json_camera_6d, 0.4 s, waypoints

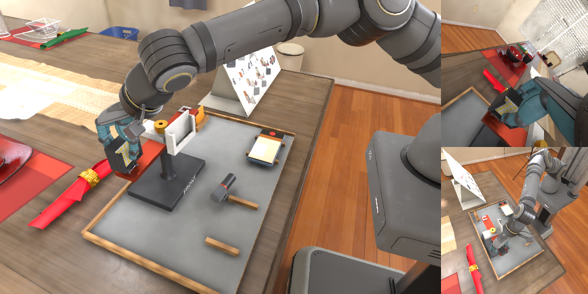R -180 8 500, -5 76 65, -92 -28 27, 24, tips 12 18 105, 18 54 106, 4 55 105. Base. Camera 515, 2 -77 -64
{"arm": {"position": [-0.180, 0.008, 0.500], "rotation": [-0.387, 0.586, -0.712, -0.921, -0.284, 0.267], "gripper": 0.024, "thumb": [0.012, 0.018, 0.105], "index": [0.018, 0.054, 0.106], "middle": [0.004, 0.055, 0.105]}, "base": [0.000, 0.000, 0.000]}

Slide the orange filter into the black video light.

{"arm": {"position": [-0.174, -0.034, 0.483], "rotation": [-0.386, 0.586, -0.712, -0.921, -0.285, 0.265], "gripper": 0.044, "thumb": [0.013, 0.011, 0.105], "index": [0.018, 0.067, 0.105], "middle": [0.004, 0.067, 0.105]}, "base": [0.000, 0.000, 0.000]}
